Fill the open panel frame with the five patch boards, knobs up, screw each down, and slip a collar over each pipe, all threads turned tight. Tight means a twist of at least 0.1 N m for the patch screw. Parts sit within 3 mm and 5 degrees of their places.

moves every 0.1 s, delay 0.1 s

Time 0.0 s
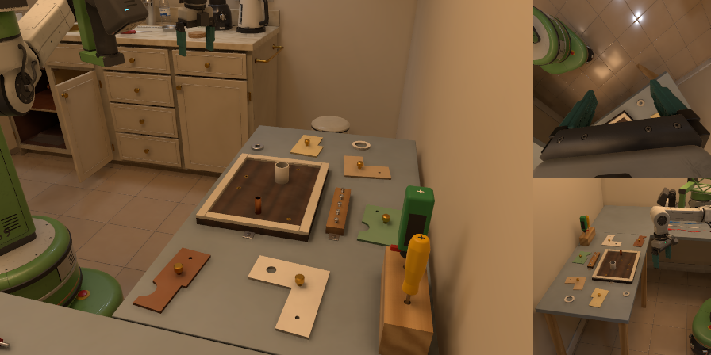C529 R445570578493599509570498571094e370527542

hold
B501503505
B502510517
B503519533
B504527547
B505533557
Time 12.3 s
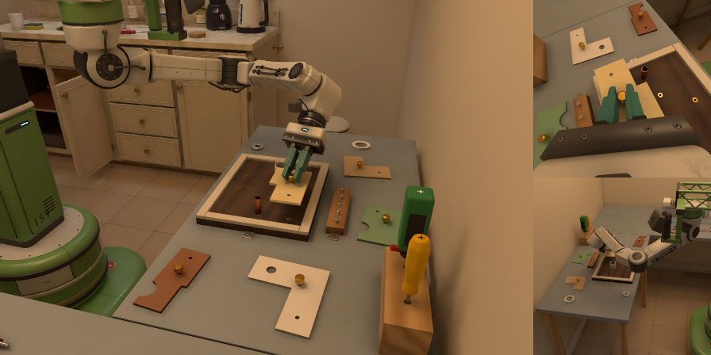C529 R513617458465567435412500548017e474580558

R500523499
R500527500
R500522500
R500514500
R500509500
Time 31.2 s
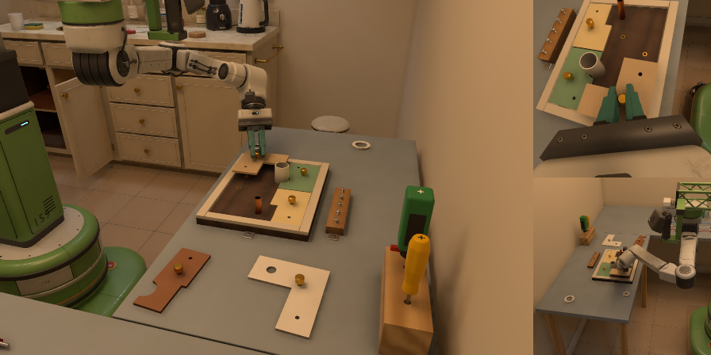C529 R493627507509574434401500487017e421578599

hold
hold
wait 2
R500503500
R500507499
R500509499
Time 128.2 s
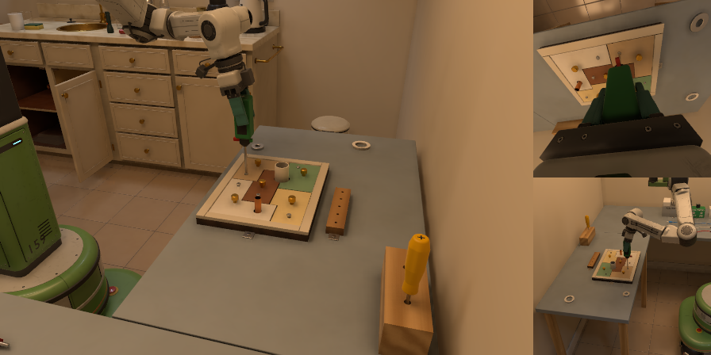C529 R487596497526596493525500597046e411544558

R500488499500499500500
R498475495500502500500
R494474479500503500500
R490485463500503500500
R490501463
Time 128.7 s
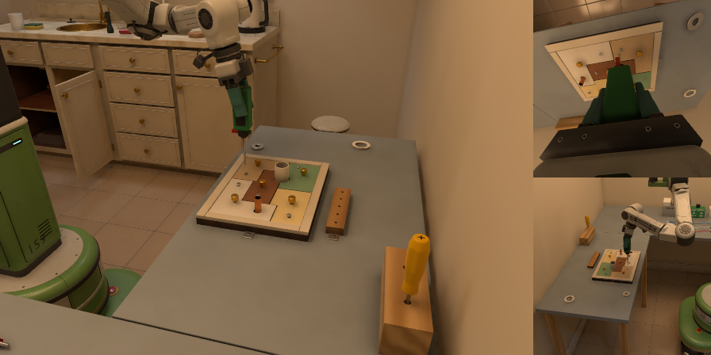C529 R485588494525596493525500597046e416543559

R493512474
R496512486
R498507496
hold
hold
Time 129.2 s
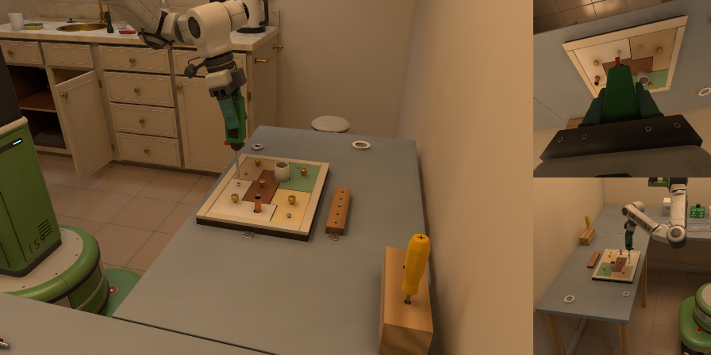C529 R482592482525596493527500596046e423548554

R500499500
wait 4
R500501500
R500503500
R499505500
R499506500
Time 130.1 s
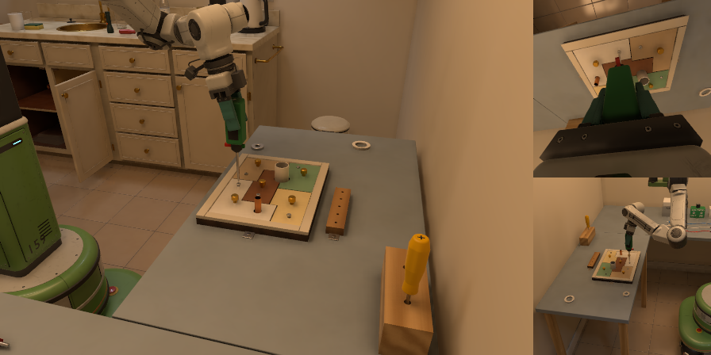C529 R482593482525596493527500596046e422549554

R499506500
R500506500
R500507500
R500506500501499501500
hold
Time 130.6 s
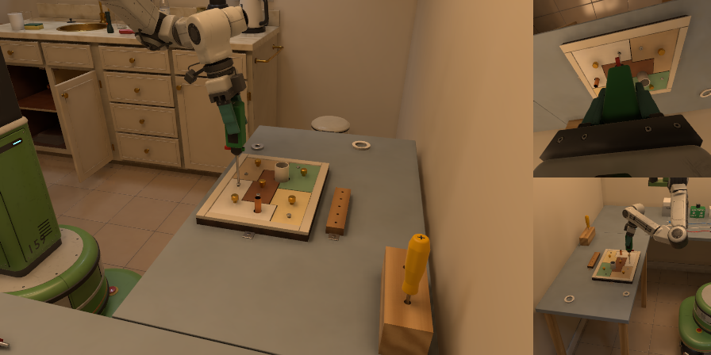C529 R482595482526596493527500596046e421549554

hold
R500507500
hold
hold
hold
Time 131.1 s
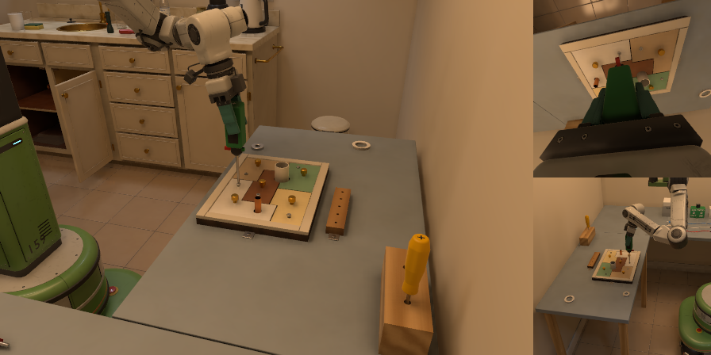C529 R482595481526596494526499597046e422550554

hold
hold
hold
hold
R500506501
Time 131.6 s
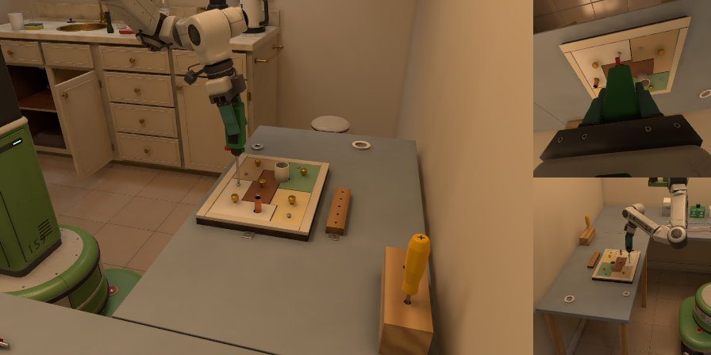C529 R482595481526596494526499597046e422550554

hold
R500507500
hold
hold
hold
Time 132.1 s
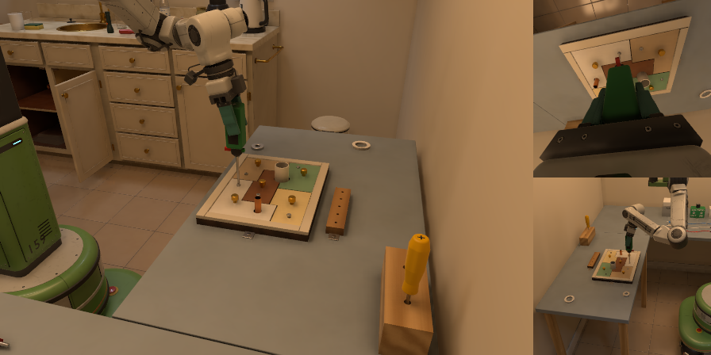C529 R482596481526596494526500597046e422550554

hold
hold
R500506500
R500507500
hold
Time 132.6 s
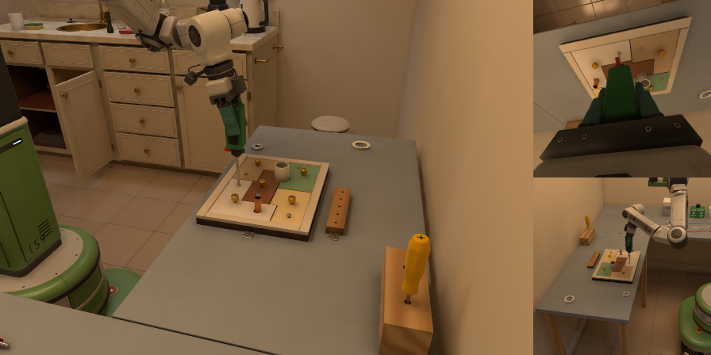C529 R482596482526596494525500597046e421550554

hold
hold
hold
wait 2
R500503500500499501500
R500498500500497501500
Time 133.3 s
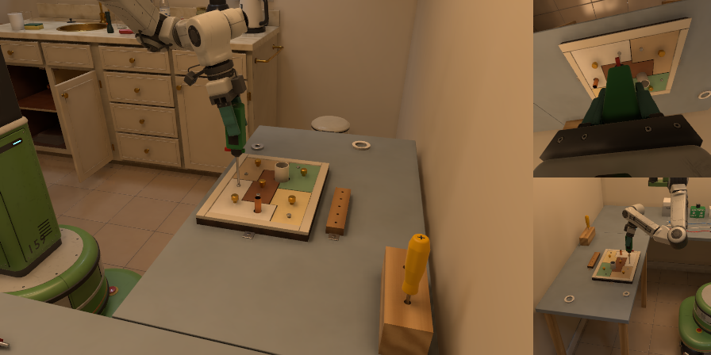C529 R482596482526596494524500597046e421550553

R500486500500499501500
R503473496500503500500
R516475482
R528486469500502500500
R529500468
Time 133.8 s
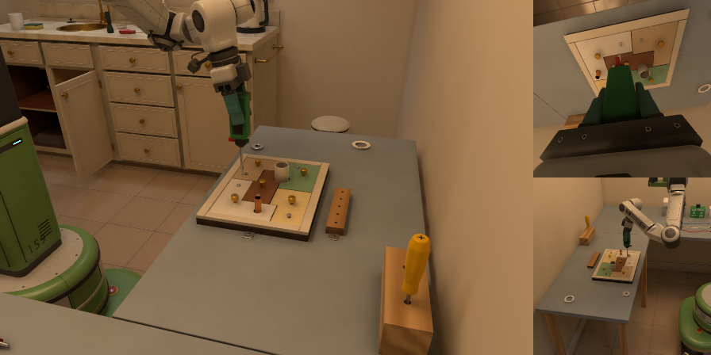C529 R489587474524597494526500597046e437550549

R523509475
R513511486500500499500
R504509496
R500505501
hold
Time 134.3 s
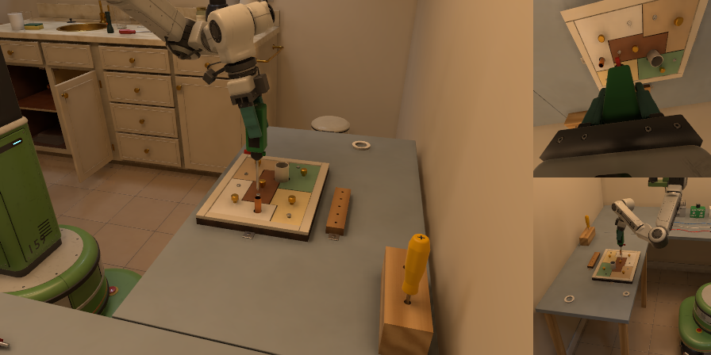C529 R495592468525597494526500597046e444553544

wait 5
R499500500
R500503499
R500506499
R499506500
R499505500
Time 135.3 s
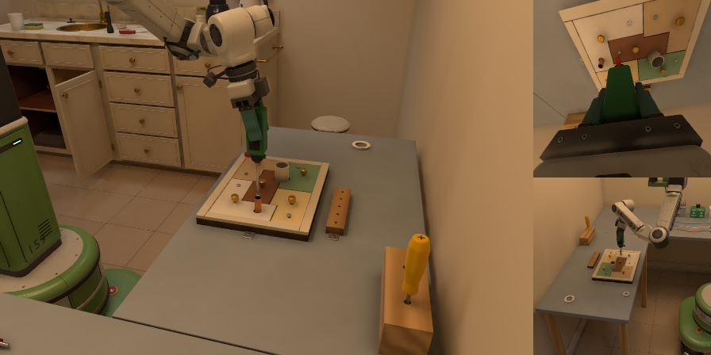C529 R495594468525597494526500597046e443554543

R500506500
R500506500
R500507500
hold
hold
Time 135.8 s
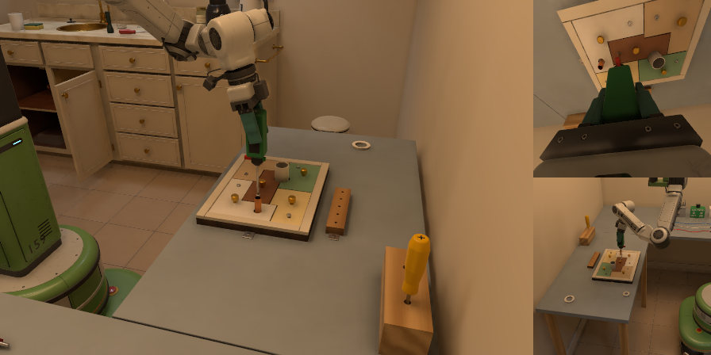C529 R495595468526596493526500597046e442554543

R500507500
hold
hold
hold
hold
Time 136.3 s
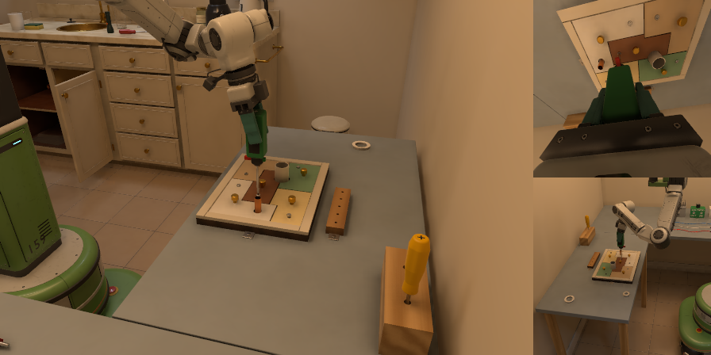C529 R495595468526596493526500597046e442555543

hold
R500507500
hold
hold
hold
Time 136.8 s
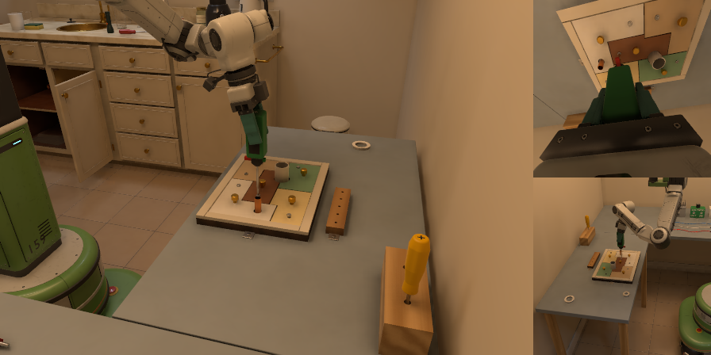C529 R495595468526596493526500597046e442555543

hold
hold
R500507500
hold
hold
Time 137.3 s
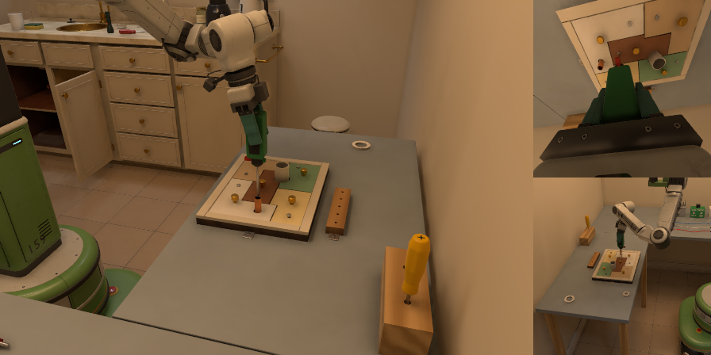C529 R495596468526596493526500597046e442555543

hold
hold
R500507500500501501500
hold
hold
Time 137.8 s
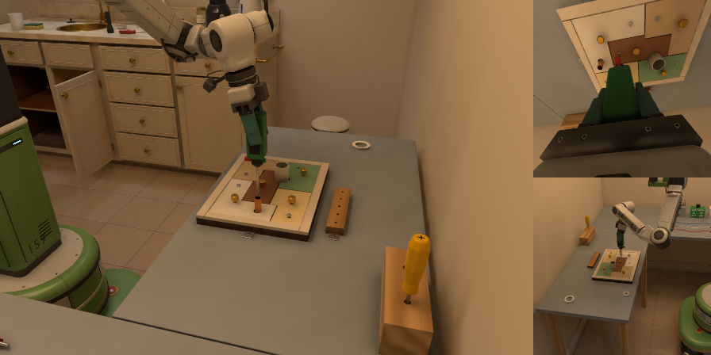C529 R495596468525596493525500597046e442555543

hold
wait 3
R500504500500499501500
R500499500500497501500
R500486499500499501500
R502474496500502500500
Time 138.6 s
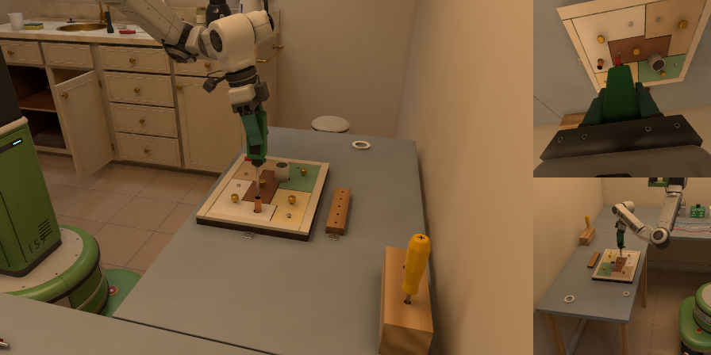C529 R496595468525597494523500597046e442556543

R514475481500503500500
R528484465500503500500
R535493456
R534499457e544495463
R525508468
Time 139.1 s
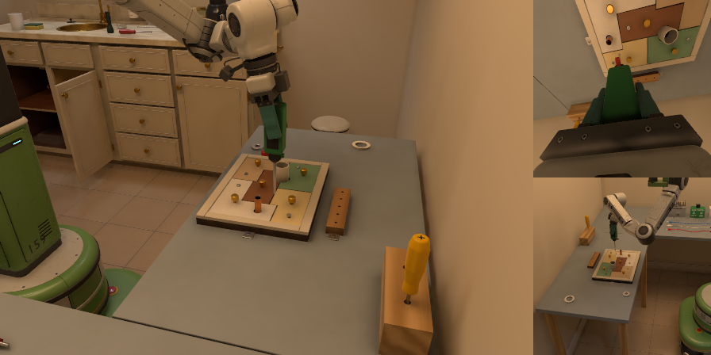C529 R509587450524597493527500596046e465552528

R515515482
R506513493
R502506498
hold
hold
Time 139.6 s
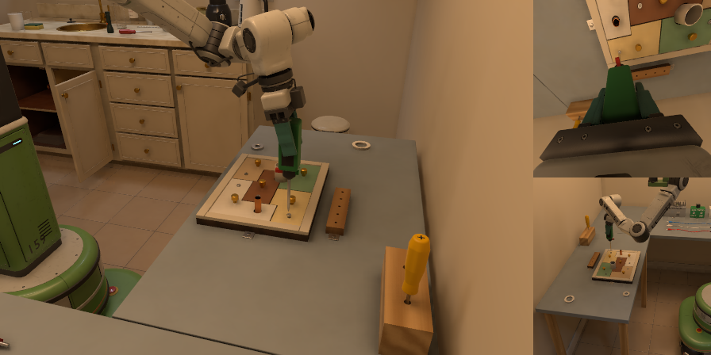C529 R513592445525597493527500596046e468554524

hold
R499499500
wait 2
R500500500
R500502500
R499504500
R499506500
R500506500
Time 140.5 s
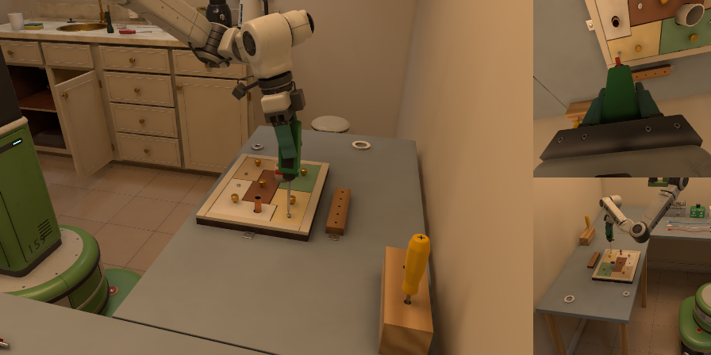C529 R513594445525597493527500596046e467554524

R500506500
R499506500
R499507500
R499508500
hold
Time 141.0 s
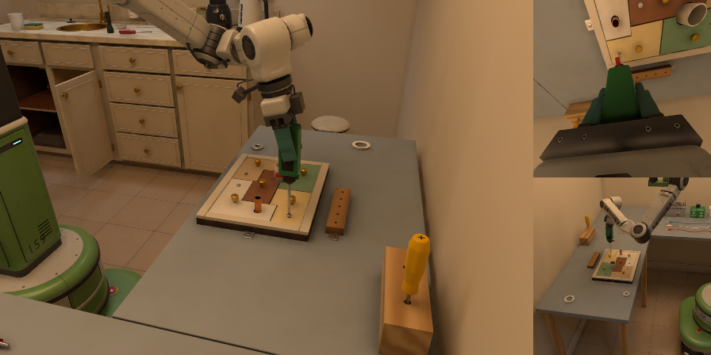C529 R513595446526596493527500596046e466555524

hold
hold
hold
hold
hold
